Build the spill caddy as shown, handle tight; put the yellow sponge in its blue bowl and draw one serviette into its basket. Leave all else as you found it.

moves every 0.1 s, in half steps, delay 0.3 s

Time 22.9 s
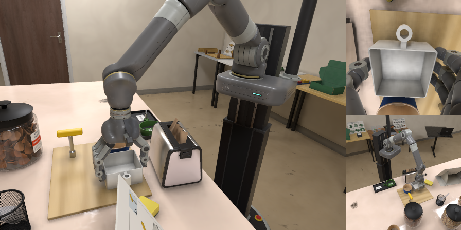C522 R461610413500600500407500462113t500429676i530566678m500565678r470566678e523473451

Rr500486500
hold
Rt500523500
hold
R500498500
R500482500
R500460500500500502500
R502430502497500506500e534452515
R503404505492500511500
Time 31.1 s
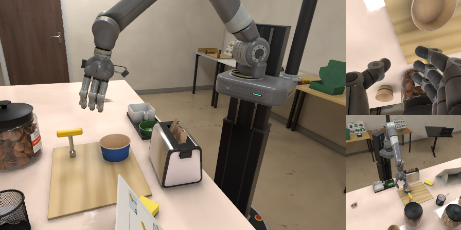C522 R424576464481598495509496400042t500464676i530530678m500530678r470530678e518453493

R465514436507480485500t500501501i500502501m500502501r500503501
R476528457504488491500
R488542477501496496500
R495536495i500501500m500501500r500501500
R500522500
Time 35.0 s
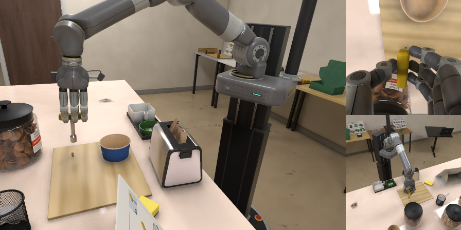C522 R415580448494600498532500405016t500478675i530518678m500518678r470518678e503472484

R577474598492536509500
R581476599493536505500
R579478598496536499500
R577478598497536495500
R575476600498538491500
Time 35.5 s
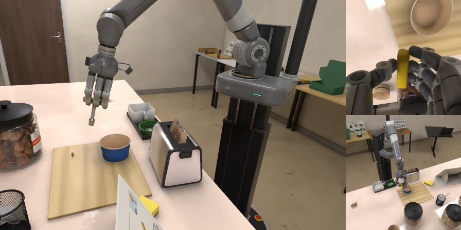C522 R432573469478597494506495400016t500478675i530518678m500518678r470518678e524448495

R575476600498538487500
R573476597499536482500
R573478597501536476500
R568488592501532476500
R562506583501526476500
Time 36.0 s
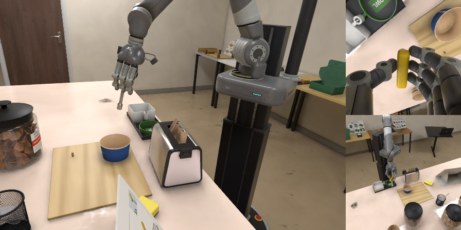C522 R453567496479598497471491405016t500478675i530518678m500518678r470518678e543436504

R543524561499518482500
R520540532500508490500
R508540512
R502528502
R500512500
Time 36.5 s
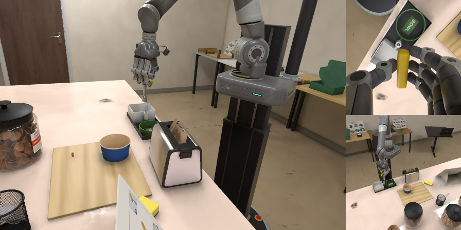C522 R471566518497600499445498416016t500478675i530518678m500518678r470518678e548434509

hold
hold
R500500500
R500504500502500500500
R500508500
R500510500
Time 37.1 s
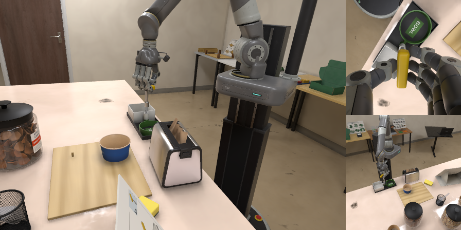C522 R472573520499600499445499417016t500478675i530518678m500518678r470518678e544436509

R500510502500500502500
R500510502
R500510500
R500510498
R500510500
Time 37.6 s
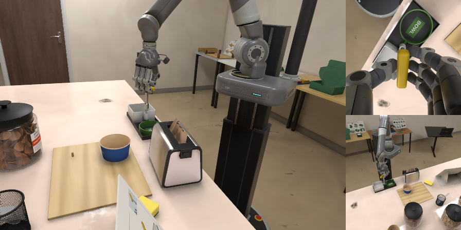C522 R472575520499600500445499417016t500478675i530518678m500518678r470518678e542436509

R502510500
R502510500
R500510500
R500510500
R500510500
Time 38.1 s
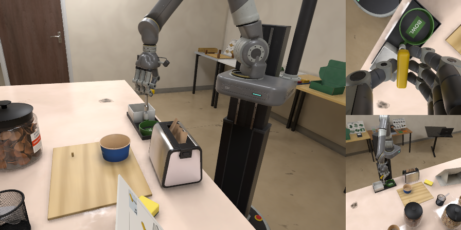C522 R472578520499600500445499417016t500478675i530518678m500518678r470518678e540437509

R500508500
hold
hold
R501502496502522500500
R499502496502548500500
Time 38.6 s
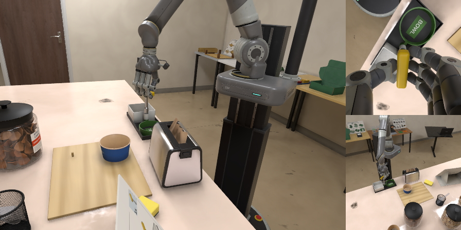C522 R472581520498600500445499417016t500478675i530518678m500518678r470518678e538438509

R495502495500570500500
R495502495500584500500t500515494i500492497m500492497r500490496
R494502497500584500500t500505498i500497499m500497499r500497499
R493502497500572500500t500499500i500501500m500501500r500501500
R486502487498544498500t500498500i500502500m500502500r500502500
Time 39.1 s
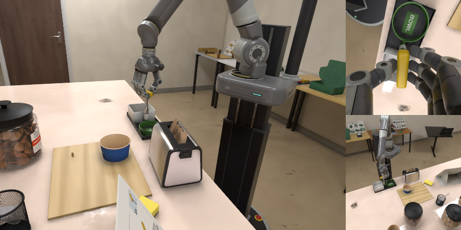C522 R471581520499600501416499445016t500478675i530518678m500518678r470518678e538439507

R478502476t500497500i500503500m500503500r500503500
R475502469t500497500i500504500m500505500r500505500
R477500469500500500500t500489500i500512500m500511500r500514500
R475500473t500480499i500519500m500522500r500518500
R468500478t500472499i500520501m500525500r500524500
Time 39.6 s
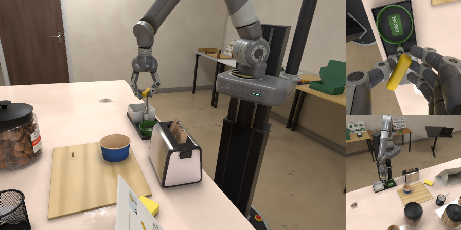C522 R468581516500600501401500485025t500473676i530521678m500521678r470520678e535440502

R456500484t500482499i500517500m500518500
R446500494t500493500i500511500m500508500
R444500514500496500500
R449500533500492500500
R464500550500490500500t500502500
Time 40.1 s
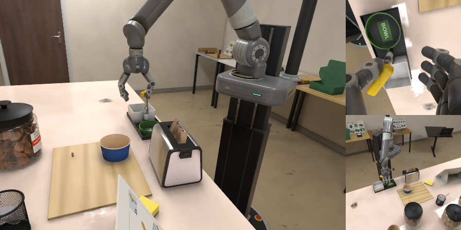C522 R458581510500600501401501485076t500447676i530545678m500547678r470546679e530444499

R487500561500490502500t500502500
R513500559500492502500t500502500
R537500552500492500500
R555500533500490500500
R563500512500490500500
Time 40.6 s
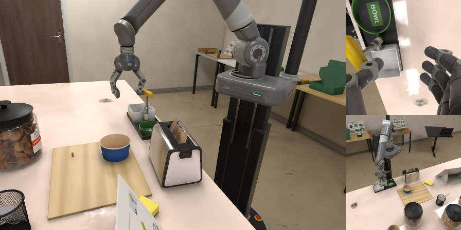C522 R449581522501600501402501478075t500449676i530548678m500548678r470548678e522448502

R564500486500492500500
R558500462500492500500
R541500443500492500500t500499500
R518500434500490500500
R492500433500490498500
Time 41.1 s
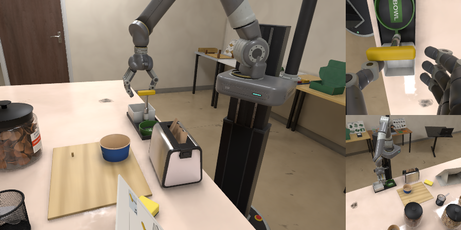C522 R464581525500600500405500470074t500450676i530548678m500548678r470548678e530443507

R469500439500492498500t500499500
R449502458500492500500
R439500478500492500500
R438500505500490500500
R444500528498490500500
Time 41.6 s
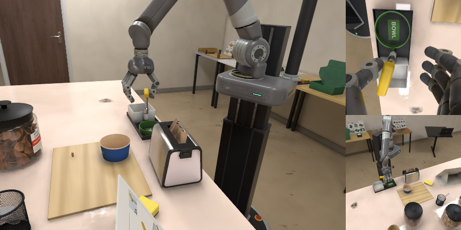C522 R464581509500600501408501461076t500449676i530548678m500548678r470548678e533441501

R463500548498492500500
R483500560500492502500
R511500561500490502500
R532500555500490502500
R552500536500492500500
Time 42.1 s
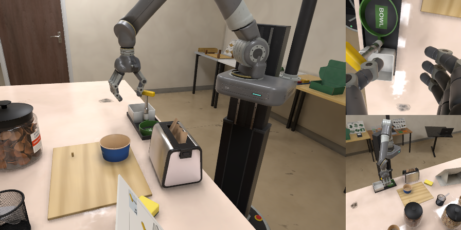C522 R450582515501600501411501454076t500449676i530548678m500548678r470548678e523447502

R564500516500492500500
R567500490500490500500
R561500469502490500500
R545500447502492500500
R524500435500492498500
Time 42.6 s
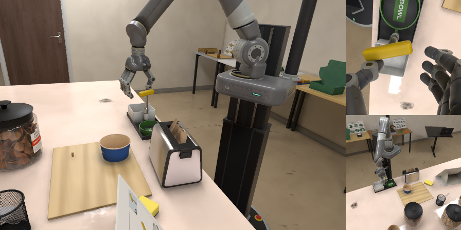C522 R462582525500600500416500446075t500449676i530548678m500548678r470548678e529443508

R496500432500492498500
R473500438500490500500
R456500455500490500500
R446500472498492500500t500501501
R462500487498496500500
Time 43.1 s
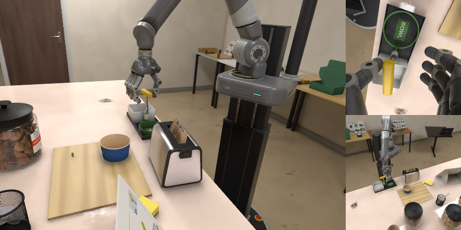C522 R468582509500600501421501439076t500449676i530548678m500548678r470548678e536440504

Rt500502500
hold
hold
Rt500500499
Rt500499500
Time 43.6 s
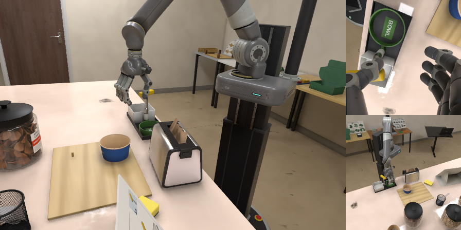C522 R459582504500600501424501435075t500449676i530548678m500548678r470548678e530443501

R500502500
hold
R500502500
hold
hold
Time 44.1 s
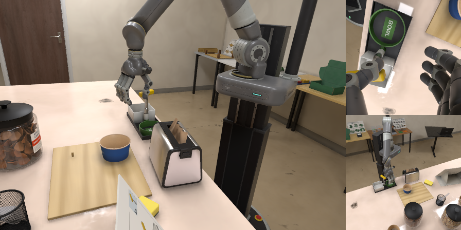C522 R460582504500600500424500435075t500449676i530548678m500548678r470548678e530443501

hold
R477500512500496500500
R456500526500492500500
R459500545500490500500
R477500559500490500500
R504500564500492500500
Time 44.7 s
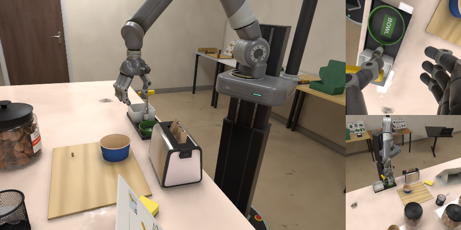C522 R457582506500600500425500434075t500449676i530548678m500548678r470548678e528444501

R530500559500492500500
R549500542500490502500
R563500522500490502500
R568500495502492500500
R564500471502492498500
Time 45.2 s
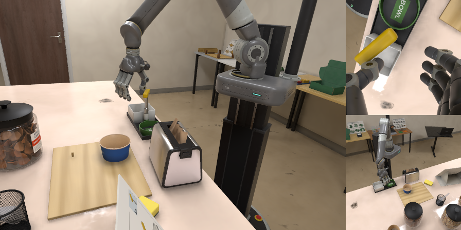C522 R456582521500600500431501427075t500449676i530548678m500548678r470548678e526445508

R548500452500490498500
R528500438500490500500t500500499
R502500433500492500500
R482500435500492498500
R458500451500492498500
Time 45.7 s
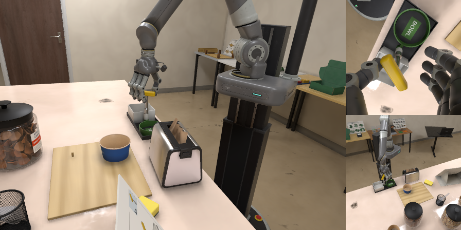C522 R472582515500600501438500421075t500449676i530548678m500548678r470548678e536439508

R442502471498490500500
R440500497498490500500t500501500
R443500522500492500500
R457500543500492502500
R475500556500490502500
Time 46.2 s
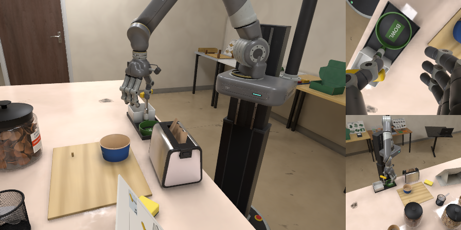C522 R463582502500600501445501416076t500449675i530548678m500548678r470548678e532442503

R500500563500490502500t500500501
R525502562500492500500
R548500546500492500500
R562498526500490500500
R567500500500490500500
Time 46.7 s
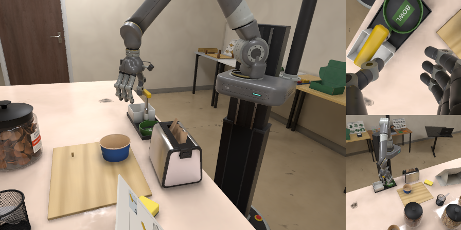C522 R456583515500600501453501412075t500450676i530548678m500548678r470548678e527445508

R565500480500492500500t500499500
R551500465500492500500
R533500465500492500500
R505500495
R483500527500498498500i500496500m500496500r500496500
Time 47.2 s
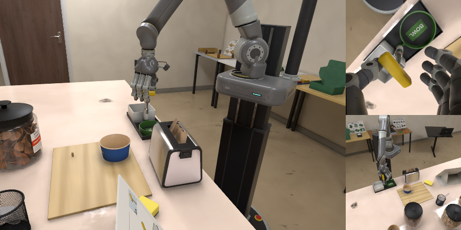C522 R473582517499600501460500408075t500449676i530548678m500548678r470548678e536439510

R474500542i500488500m500488500r500488500
R477500538i500488500m500488500r500488500
R490500521i500488500m500488500r500488500
R497500506t500505499i500500499m500500499r500500499
R500500500t500514499i500498499m500498499r500498499
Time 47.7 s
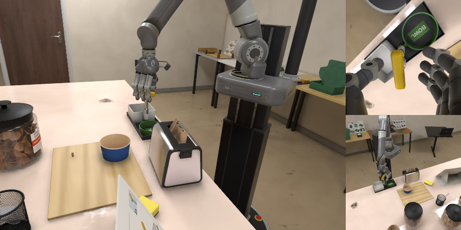C522 R471583520500600501464501407069t500449676i530542678m500541678r470542679e537439511

Rt500507500i500496500m500497500r500496500
Rt500511500i500496500r500495500
Rt500502500i500500501m500499500r500499500
Rt500511498i500496499m500495499r500496499
Rt500503500i500498500m500499500r500499500
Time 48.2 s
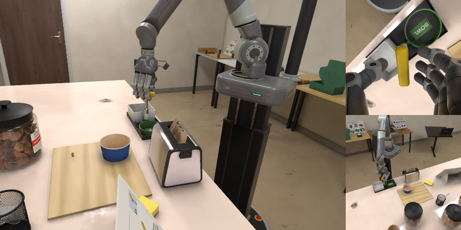C522 R471583522500600501464501407053t500458676i530534678m500534678r470534678e536440512

R500500500500498500500t500504500i500495500m500496500r500496500
R498498500500488500500t500503501i500496501m500496501r500496501
R498498500498478500500i500496500
R498500500498484500500t500504500i500495500m500496500r500495500
R500502500500494500500t500505500i500495500m500495500r500494500
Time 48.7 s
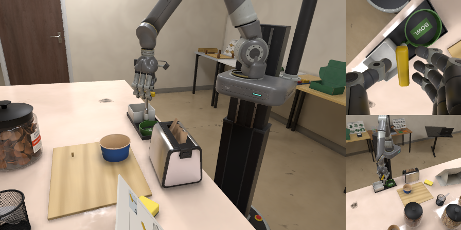C522 R471583522500600501465501406041t500465675i530530678m500530678r470530678e536440512

Ri500495500m500495500r500494500
R500500500t500504500i500495500m500495500r500495500
Rt500504500i500495500m500495500r500494500
Rt500504500i500495500m500495500r500495500
Rt500504500i500495500m500495500r500498500
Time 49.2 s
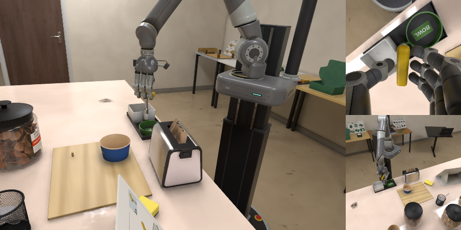C522 R470583522500600500475500403027t500471676i530522678m500522678r470521678e535440513

Rt500504501i500499500m500499500r500500499
Rt500504500
Rt500505499i500496499m500496499r500495499
Rt500511495i500491497m500490497r500490497
Rt500518492i500487495m500486495r500486496
